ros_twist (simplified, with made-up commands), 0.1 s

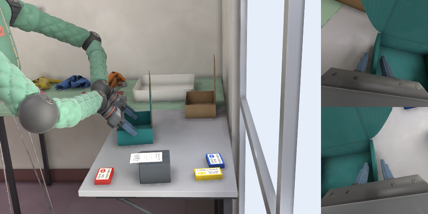R 673 -65 62, 69 7 -73, 13 -99 3, 34. L 660 161 53, 73 4 -68, 7 -100 1, 34. Base. Camera 861 -1735 736, -4 95 -32, 100 2 -5

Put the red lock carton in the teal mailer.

right_twist: {linear: {x: -0.071, y: -0.032, z: 0.161}, angular: {x: -0.24, y: 0.22, z: 0.59}}
right_gripper: {position: 0.034}
left_twist: {linear: {x: -0.040, y: -0.003, z: 0.089}, angular: {x: 0.00, y: 0.00, z: 0.00}}
left_gripper: {position: 0.034}
cmd_vel: {linear: {x: 0.000, y: 0.000}, angular: {z: 0.00}}
